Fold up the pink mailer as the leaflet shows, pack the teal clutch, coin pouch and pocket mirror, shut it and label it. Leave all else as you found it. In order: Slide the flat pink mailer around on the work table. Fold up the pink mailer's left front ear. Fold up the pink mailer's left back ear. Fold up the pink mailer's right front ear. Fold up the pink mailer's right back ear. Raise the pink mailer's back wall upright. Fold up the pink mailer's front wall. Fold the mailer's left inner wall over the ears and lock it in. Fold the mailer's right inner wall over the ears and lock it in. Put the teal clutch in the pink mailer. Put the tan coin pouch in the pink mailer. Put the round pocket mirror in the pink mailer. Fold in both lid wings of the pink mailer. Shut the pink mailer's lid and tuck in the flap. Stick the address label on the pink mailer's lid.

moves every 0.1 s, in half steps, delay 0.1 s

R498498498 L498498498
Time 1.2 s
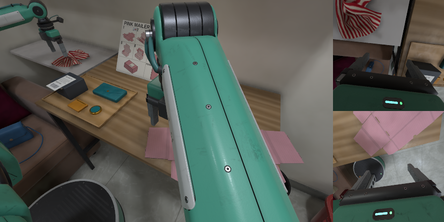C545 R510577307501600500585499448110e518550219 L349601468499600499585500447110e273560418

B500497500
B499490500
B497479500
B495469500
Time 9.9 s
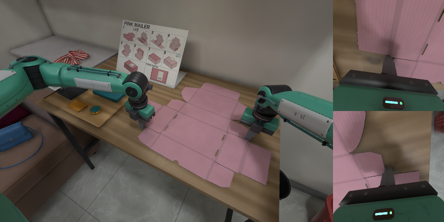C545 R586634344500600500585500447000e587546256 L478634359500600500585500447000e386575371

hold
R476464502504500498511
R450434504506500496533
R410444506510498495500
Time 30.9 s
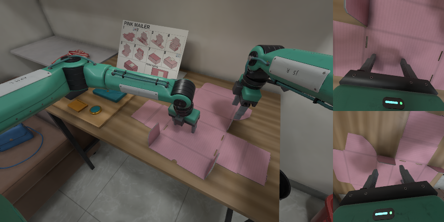C545 R571608358495600505476504403073e578531263 L523633358511598519585501447073e426572366

R500506520488560497512e464502545
R500526520488560497500e464514549
R500544518490556499500e476538544
R499566510492536499500e492560529
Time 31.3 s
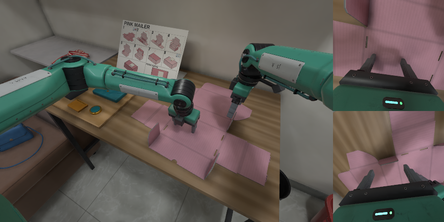C545 R571612362497600497436496423087e572531272 L523633358511598519585500447073e426572366

R498574502e500556518
R498550498500502500500
hold
hold
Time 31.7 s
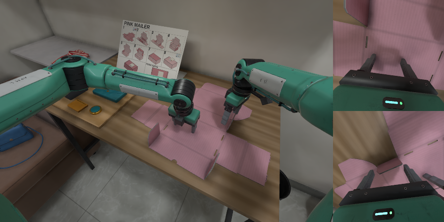C545 R571624362497600495428494431087e571541276 L523633358511598519585501447073e426572366

hold
hold
R495500492
R491500487500502500500
R491500483 L498526498
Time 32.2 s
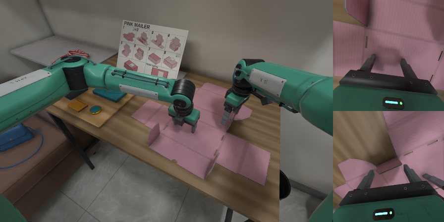C545 R570624361497600495428495431087e572540274 L523633358511598519585501447073e426572366

R491498483
R491492485
R489486485 L498526498
R486482481
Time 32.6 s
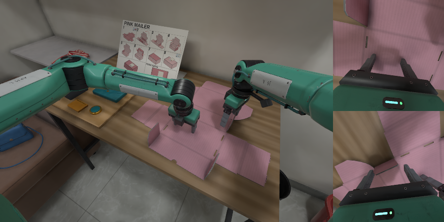C545 R569622359498600497428496431089e574537272 L523632358511598518585500447073e426572367

R484478477
R482478473
R482478473
R479480470
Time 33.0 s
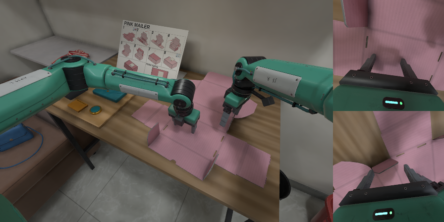C545 R566617355498600497428496431089e576532267 L523632358511598518584501446073e426572366

R477482468
R477486466
R477492464
R477496462e506482481
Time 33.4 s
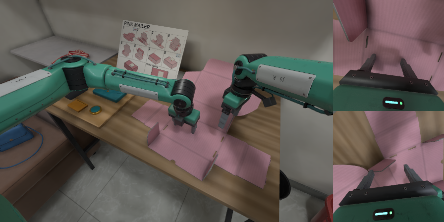C545 R562613349498600497428496431089e577529263 L523633358511598518584500446073e426572366

R475500462
R475506462
R477512464
R479516466
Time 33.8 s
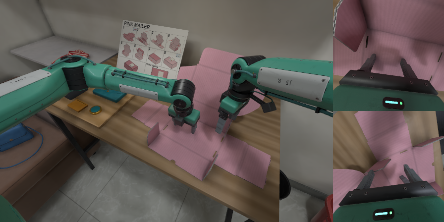C545 R558612342498600497428496431088e579524258 L523633358511598518584500446073e426572366

R481518469496502502500
R486520477
R491520483
R495522490
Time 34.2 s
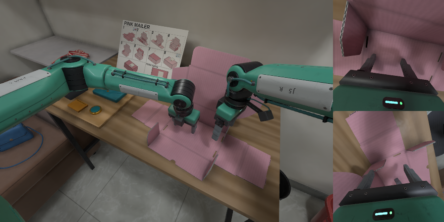C545 R554614336498600497427497431087e581523255 L523633358511598518584500446073e426572366

R498522494
R500522498
hold
hold
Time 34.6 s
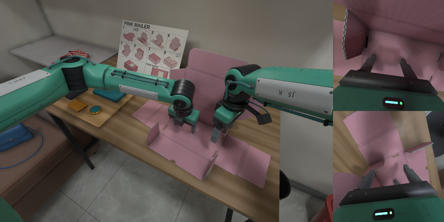C545 R553614335499600498427497432086e581523255 L523633358511598519584500446073e426572366

R500522496 L486482471500520504479
R497522492 L469446440501544508460
R495524488 L457438419501556510500e483460509
R495524488 L450460408499562512469e485470507
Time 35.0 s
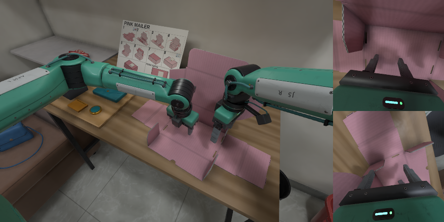C545 R553615335499600498427498432086e581523254 L519626350511598517572504430036e424567368

L446480402497564512500e488478505
L448490404497562514491
L460494407497562514500
L480496411499564512495
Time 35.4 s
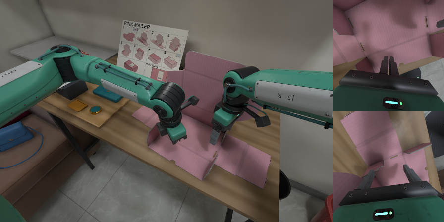C545 R552615334499600498427498432086e581523254 L509622332509599512538508408003e423564368

L514500423499564510500
L544504432501564510500
L563506438501564508500
L569510442501562506500
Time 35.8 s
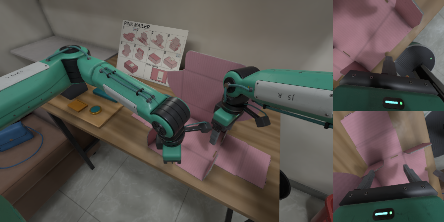C545 R552615334499600498427498432086e581523254 L511622315506599509491509401000e434563364

L568528448499556506500e575508458
L558548455497550506500
L534554473494530504500
L509546491494510502500
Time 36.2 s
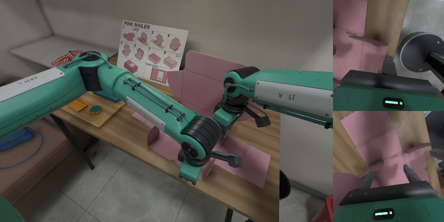C545 R552615334499600498427497432086e581523254 L527630302503600505447505415000e451567354

L498526502
hold
hold
L498502504
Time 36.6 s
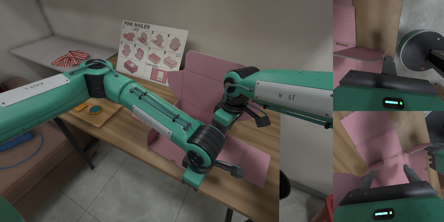C545 R552615334499600498427498432086e581523254 L527634302502600503446503416000e451569354

L501500508
L505500516
L510500521
hold
hold
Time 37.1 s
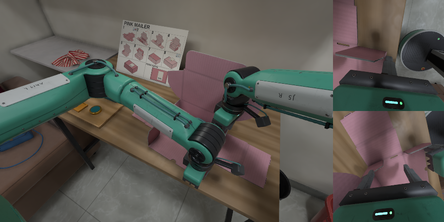C545 R553615334499600499427498432088e581523254 L528634304501600502446502416000e451569355

hold
L503490510506502496500
L505480512509504493500
L507470513517502489500
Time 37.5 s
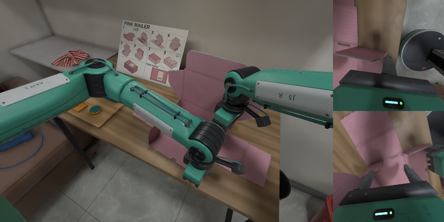C545 R553615334499600499427499431088e581523254 L528633305503600504444504417000e451569355

L507466515523500484500
L512462519530500479500
L516462527534498475500
L521464532538498473500e509452493
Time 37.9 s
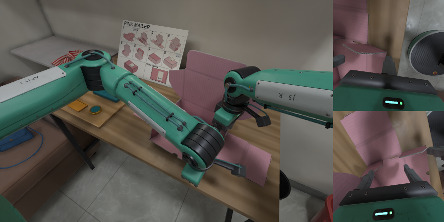C545 R553615334499600499427499431089e581523254 L530625307516596523446528421000e452560354

L523470538540498473500e513454489
L526480544542500472500
R495516490493500507496 L528490546540500473500
R497514492487502509500 L528500546536498475500
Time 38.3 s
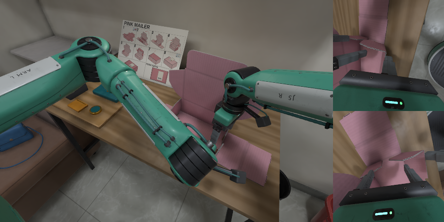C545 R553615335499600499427499431086e581523254 L535620315533581549454559433000e454552352

R495512492483504511500 L521498536530500477500
R495512492483504511500 L516500529525500484500
R495514490485500511500 L514504525517498489500
R499516488489488509500 L512504519509498493500
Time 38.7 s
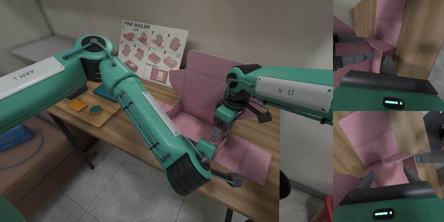C545 R553614335495600493426492433086e581524256 L538620320542567561462574445000e456552351

R503516484493476509500 L507504513
R505518484497470508500e508516497 L503502510
R505520484499470506500e508516497
R501522488502480500500
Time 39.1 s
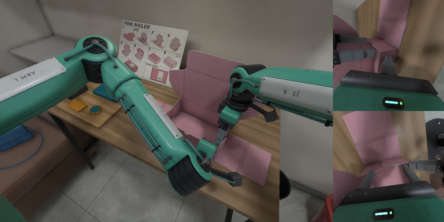C545 R555614333495600493441492419085e582525253 L540620322543564563464577447000e457552350

R497524490506492496500
R495524492506498496500
R495524492504500496500
R496526494
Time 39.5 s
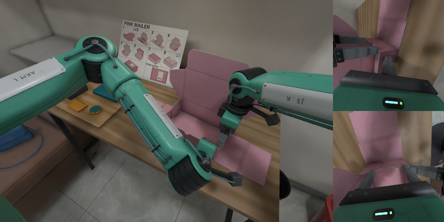C545 R555615333499600499444499417084e583524251 L540620322543564563464577447000e457552350

hold
hold
hold
R496524496502500498494 L453482512492490497500e466486525
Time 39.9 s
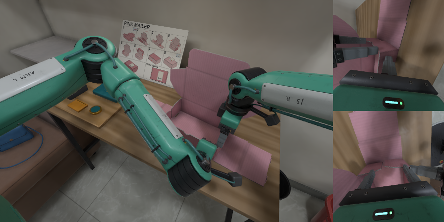C545 R555615332499600499444499417084e583524251 L540620322543564563464577447000e457552350

L406468522482480496500e432482548
R498522498 L389472539471468492500e403496564
R498520498504500498500 L394488555463460491500e391516563
L399496563459456489500e375526563
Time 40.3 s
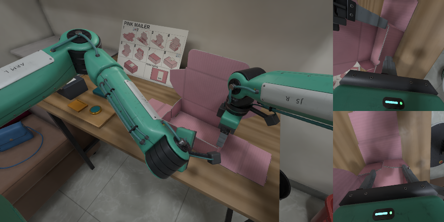C545 R555615332499600498444498417078e583524251 L519616330534574558481566427000e439551362

L401496563457454490500e370526553
L401496563459454491500e367526543
L403496562459454491500e364522532
L407498564459454491500
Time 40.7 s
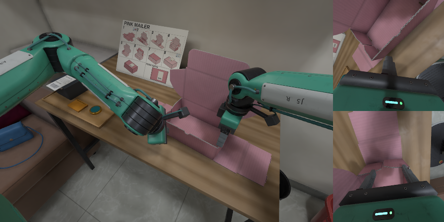C545 R555615332499600499444498417078e583524251 L501615341524586545509544411000e417555370

L411500568461454493500
L425504585466454497500
L440512601468452501500
L453516612472450504500e441512495
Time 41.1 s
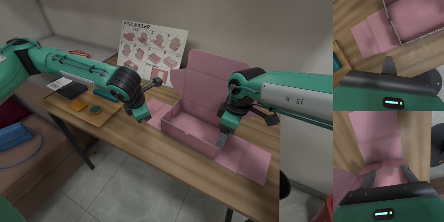C545 R555615332499600499444498417078e583524251 L483616358516595526542517411000e389560372

L460518616475452508500e468504497
L462520618475452508500
L463524613475454508500
L470542595479462508500
